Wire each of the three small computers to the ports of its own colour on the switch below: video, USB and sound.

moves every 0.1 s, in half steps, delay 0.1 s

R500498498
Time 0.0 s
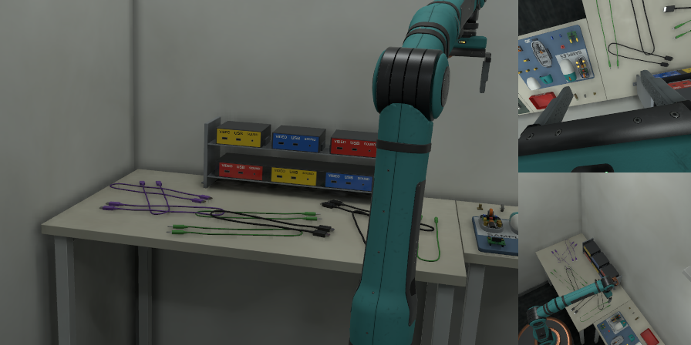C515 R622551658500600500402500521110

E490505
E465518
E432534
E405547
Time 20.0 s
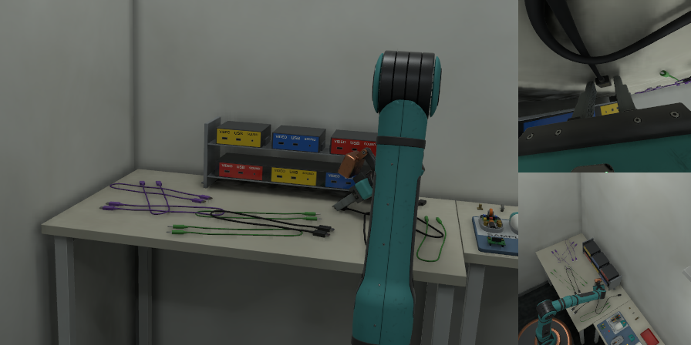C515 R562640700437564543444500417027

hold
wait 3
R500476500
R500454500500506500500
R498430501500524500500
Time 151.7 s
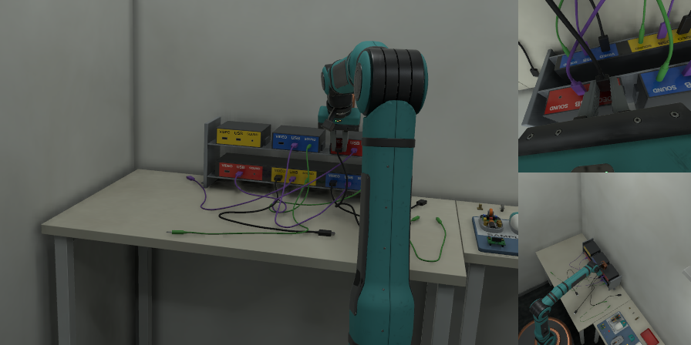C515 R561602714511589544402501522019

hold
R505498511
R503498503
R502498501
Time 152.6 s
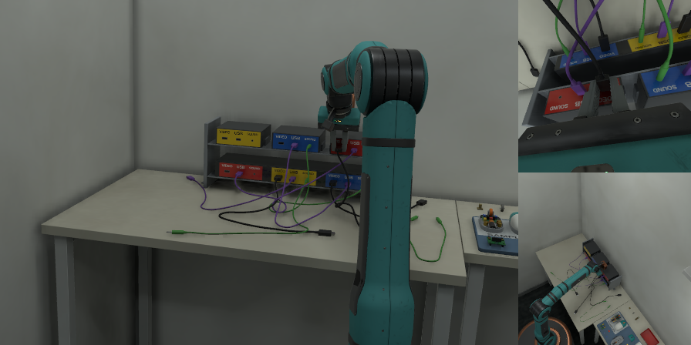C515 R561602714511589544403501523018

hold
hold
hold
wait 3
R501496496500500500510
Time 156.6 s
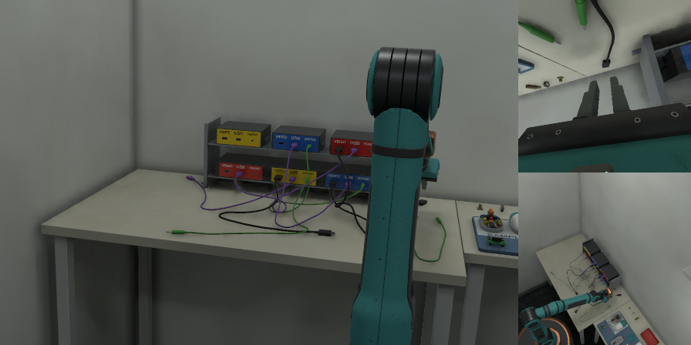C515 R614622692530564571408499540019

R458512392499526498500
R466510410500522500500
R475508432500516500500
R485504458500510500500
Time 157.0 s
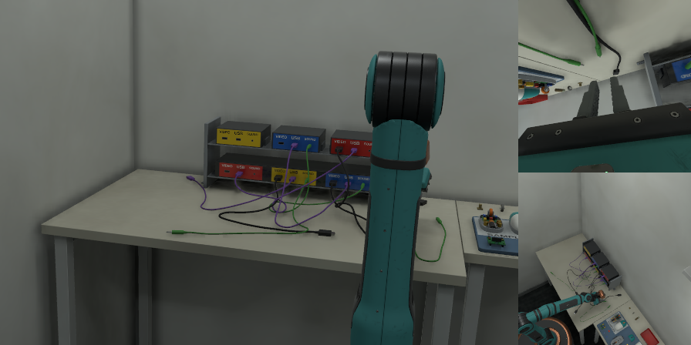C515 R607624676539564566414500551019

hold
hold
hold
hold
hold
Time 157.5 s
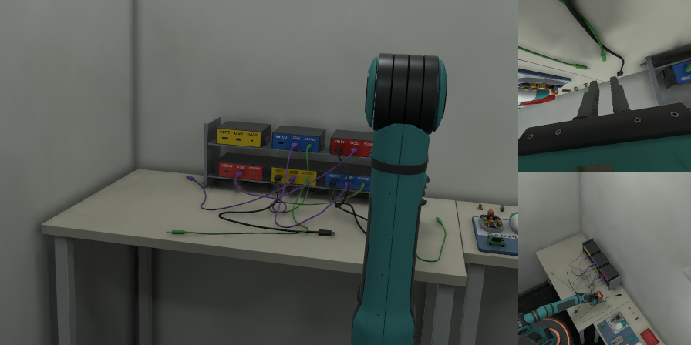C515 R606624672541564565416500554019

hold
hold
R499498498
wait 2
R507514515498502501497
R518534531498506501500
R527558549497508502500
R532572556497508502500
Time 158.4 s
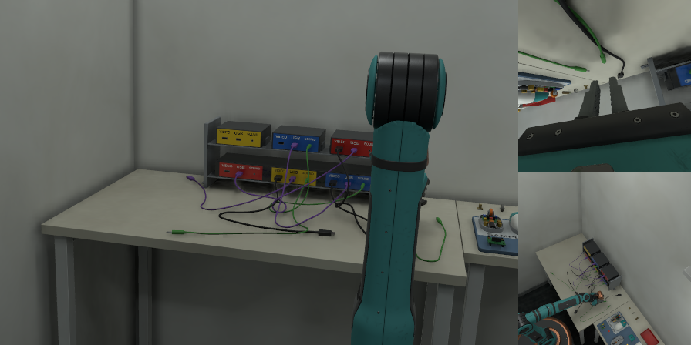C515 R608627675542565564417500555016

R524572544498506501500
R515560526
R507538510
hold
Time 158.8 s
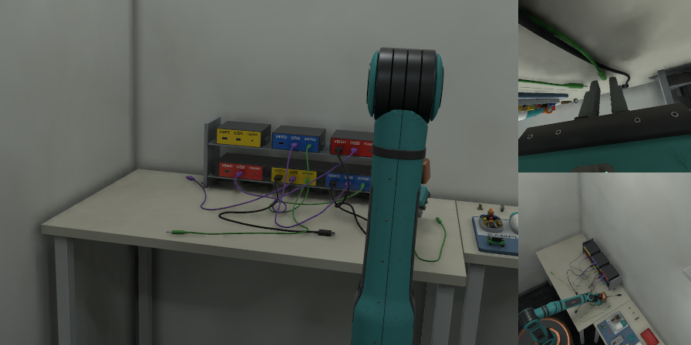C515 R611638682544566562418500558016

R500508500
hold
hold
R500504500498500501483
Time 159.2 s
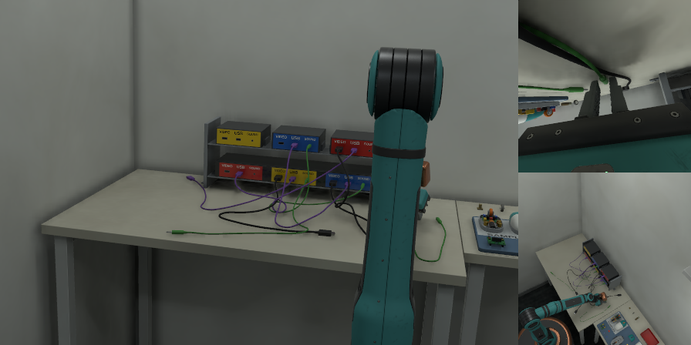C515 R611639682544565562418500558016

hold
hold
hold
hold
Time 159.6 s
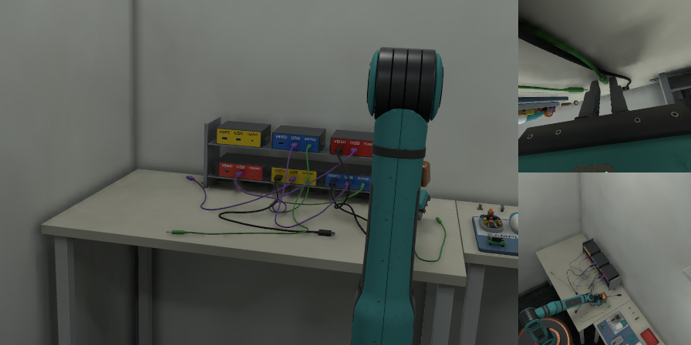C515 R611639682543566562418499558016

hold
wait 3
R500502497500500500500
hold
hold
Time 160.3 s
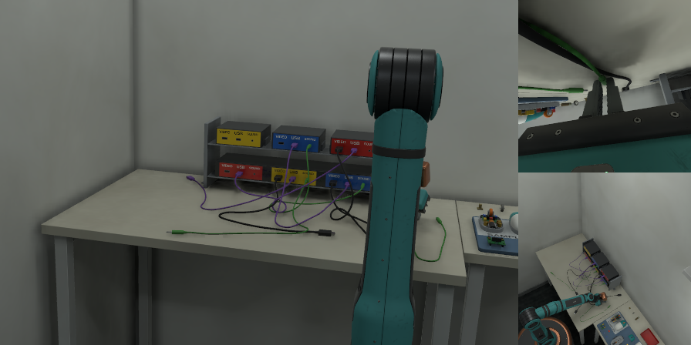C515 R611640682544566562418500558008

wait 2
R499480498
R496454498500498500500
R489414498500494500500
R479384498500488500500
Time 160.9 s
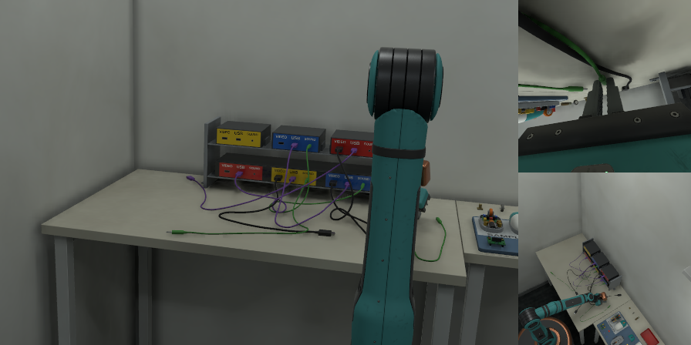C515 R611638682543566562418500558008

R461362503500482500500
R442354507500476500500
R423350514500472500500
R408354518500468500500
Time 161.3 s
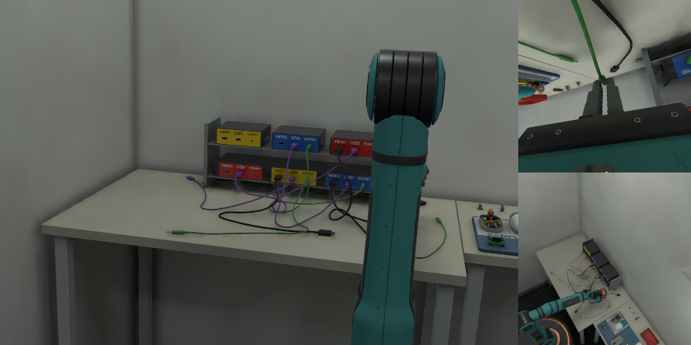C515 R607619682539566565414500551008

R388370520503470501500
R369392525503472501500
R353422528503478501500
R340452530500484500500
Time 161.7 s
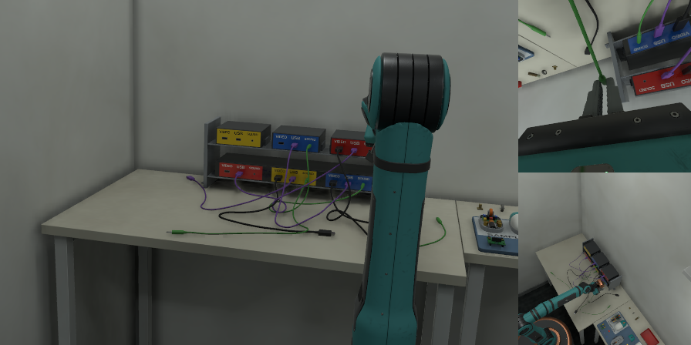C515 R591598686528566570407500537008

R333476532500488500500
R330490534502490499500
R328496534503492501500
R328500533503494501500
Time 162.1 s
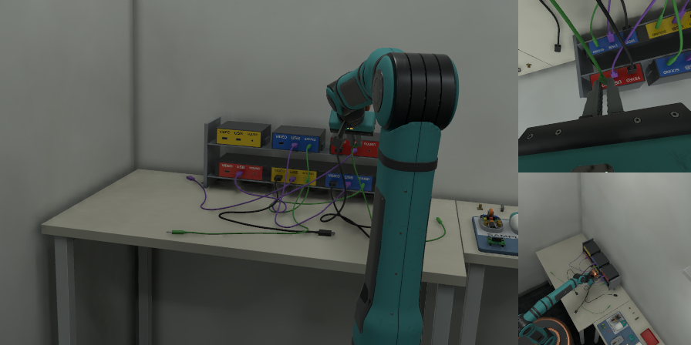C515 R566592691523565572405501530008

R328500534502494501500
R328502532502494501500
R329504535502492501500
R333512535
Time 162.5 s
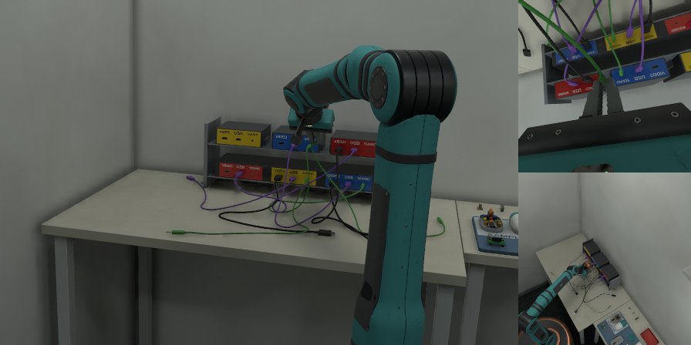C515 R539593696521565573404500527008

R340528537500494500500
R351548539500494500500
R372572539
R395594541
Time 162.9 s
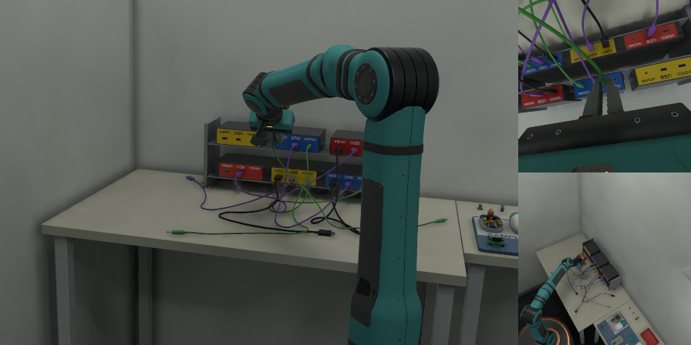C515 R514596702519565574403500524008

R421606548
R446608556500498502500
R473598568500496502500
R495584573
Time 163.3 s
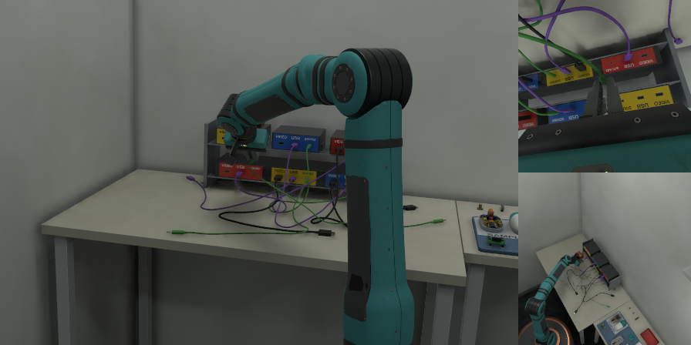C515 R499612710518565574403500523008

R508566568
R510548555
R510528535502498500500
hold
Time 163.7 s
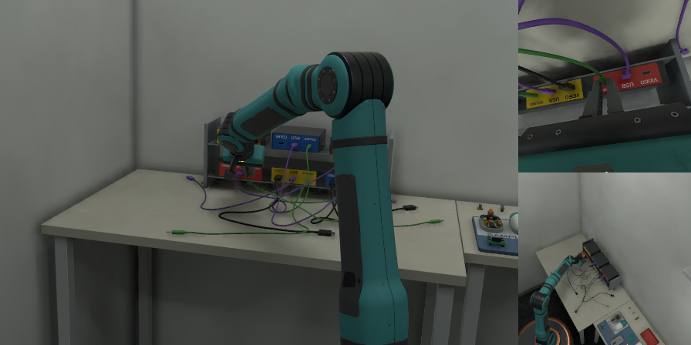C515 R499624721516565574402500522008

hold
hold
hold
hold
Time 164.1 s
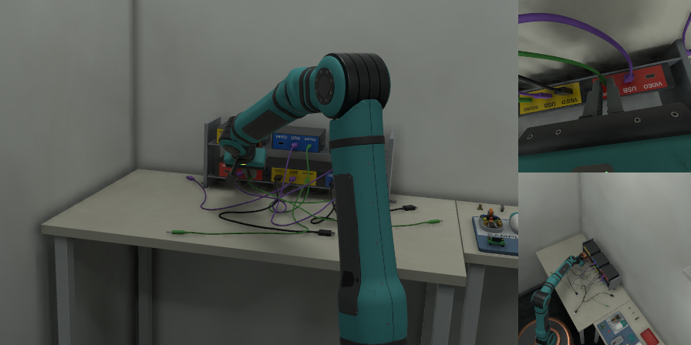C515 R500626723516564575402500521008

hold
hold
R503496497
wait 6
R501496504496500501500
R502496508495502503500
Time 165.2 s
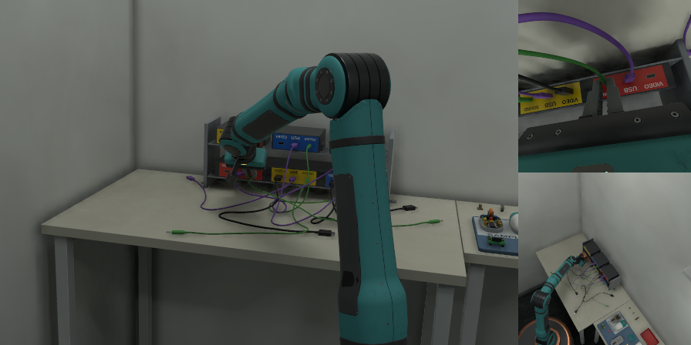C515 R500626723516564575402500521008

R504496511
R504498511
R505496513
R505496513
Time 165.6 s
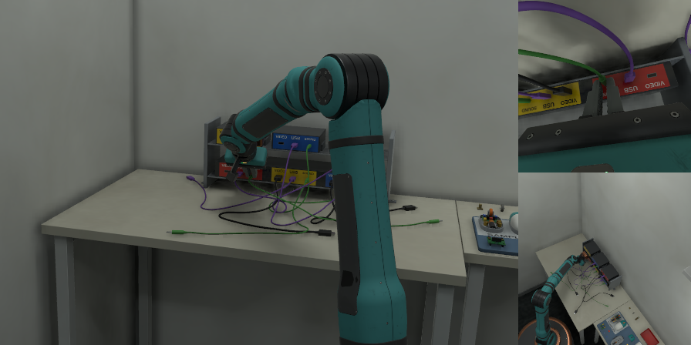C515 R500626725516566573402499522008

R505496515
R505498515
R505498515
R506498517
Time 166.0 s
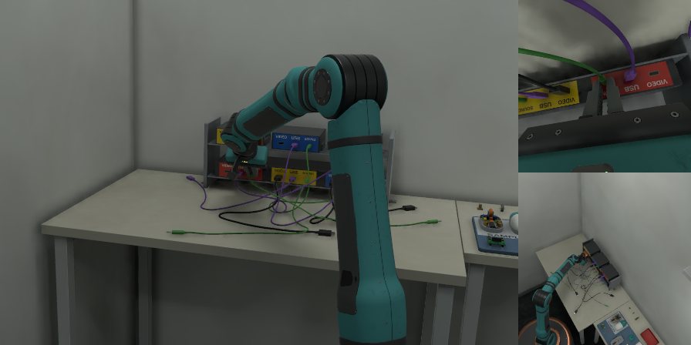C515 R501626727516567573402499522008

R506498519
R506498519
R507498523
R506498525
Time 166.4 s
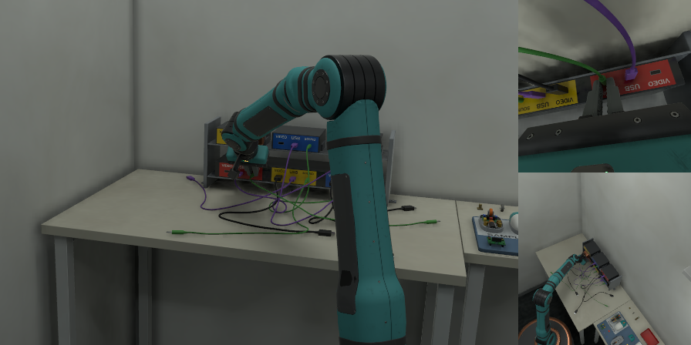C515 R501626728516567572402499522008

hold
R504496516
R502496508
R500496502
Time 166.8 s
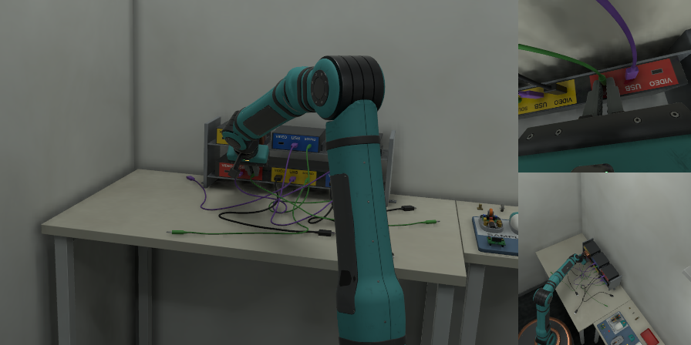C515 R501626729516568572402499522008

R500496500
hold
hold
hold
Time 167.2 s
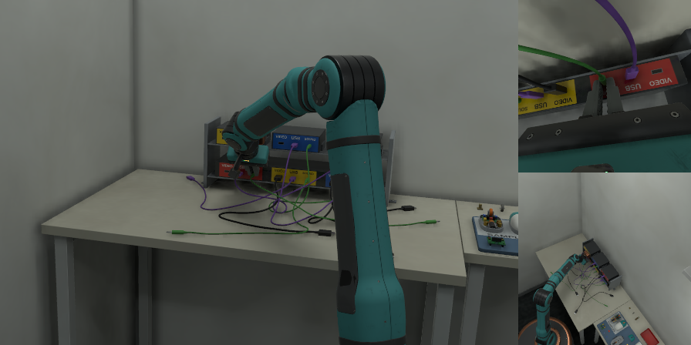C515 R501626729516567573402499522008

R502496498500500500500
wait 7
R502496498500500500511
hold
hold
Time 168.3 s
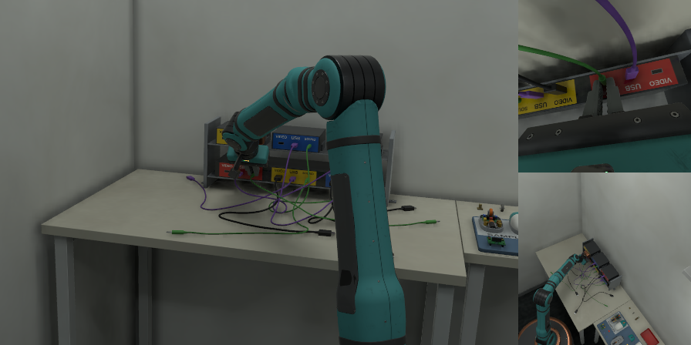C515 R501626729516567572402499522008

hold
R501494494
R496480482502500500500
R491462461
R483444426
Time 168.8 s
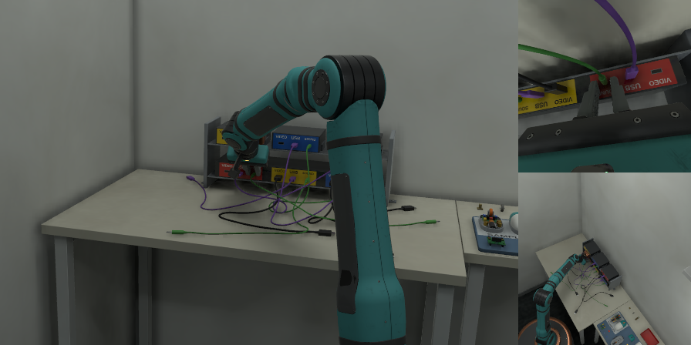C515 R501625729516567572402499522019

R490432398502500500511
R523422390502504500500
R564414402502506500500
R609412430500510500500
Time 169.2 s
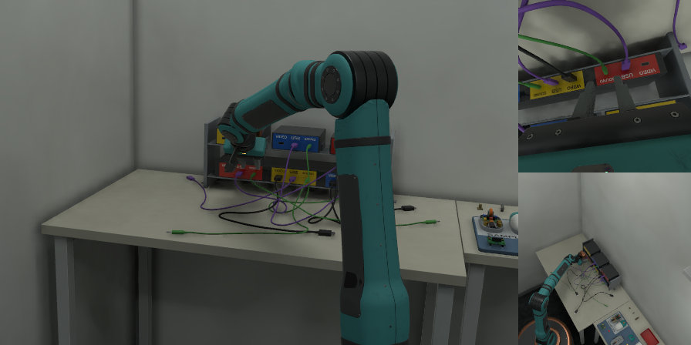C515 R500616716516566573402499522030

R637412453500512500500
R651416471500514500500
R659420476500514500500
R664428478500514500500
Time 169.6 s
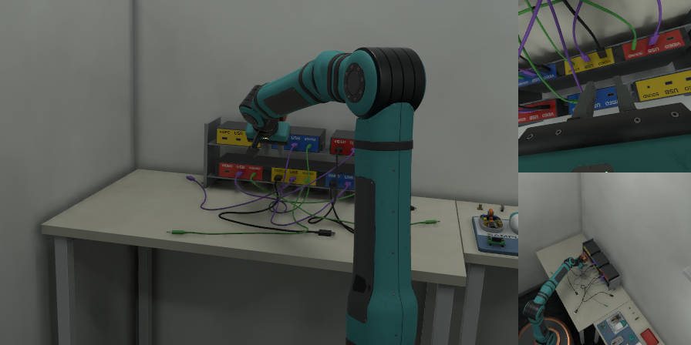C515 R518603707520566573404499527030

R669438480502514499500
R674454479501514497500
R677468479501516497500
R679486477501516497500
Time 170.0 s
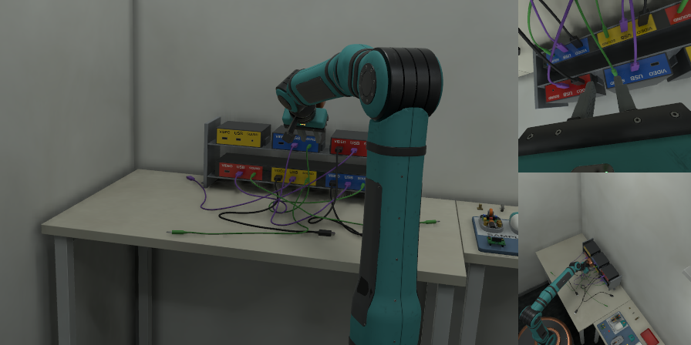C515 R544593704525566571406499534030

R680500478501516497500
R679516478501516497500
R676530478502516499500
R671542479502516499500
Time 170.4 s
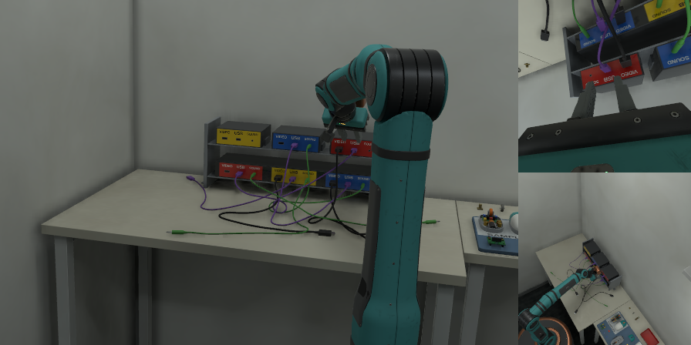C515 R571592701531565569409499542030

R663552479502514499500
R647564481499512498500
R629570484499512498500
R600566486
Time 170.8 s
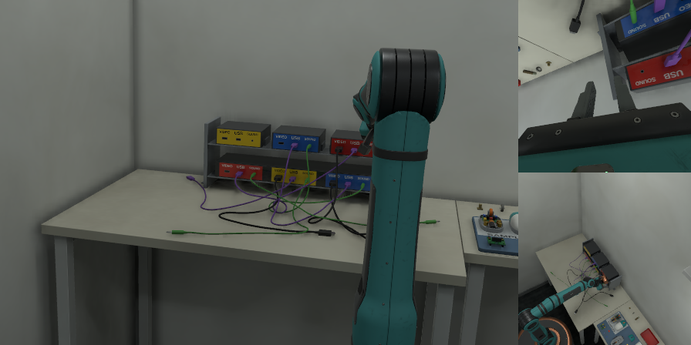C515 R597600698536565567412499548030

R570554490
R540534493502504499500
hold
R506504499
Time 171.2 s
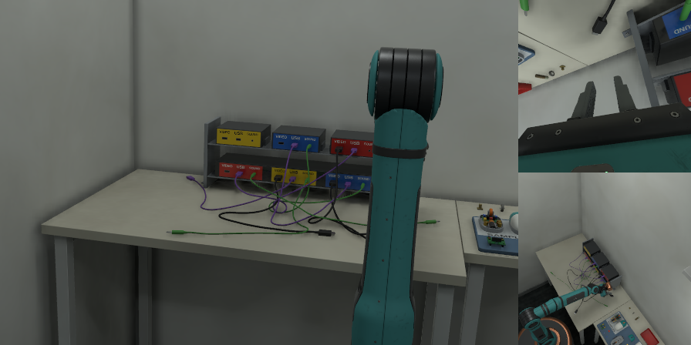C515 R610609697539565565414500551030

hold
hold
hold
hold
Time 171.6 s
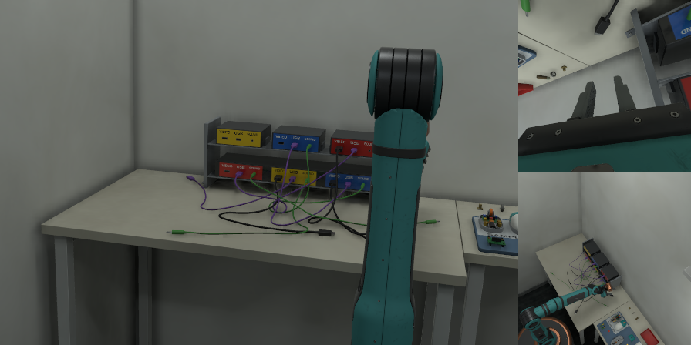C515 R611610697540564566415499552030

hold
R499498498
R498498497
hold
hold
R499498498
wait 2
R499514505500508500505
R497534511500518500500
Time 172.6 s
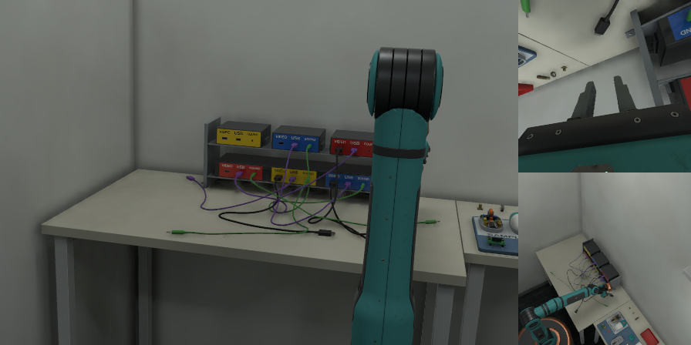C515 R611610697540564566415499552030

R495562519499530498500
R495580525499538498500
R495594528499540498500
R498598527502538499500
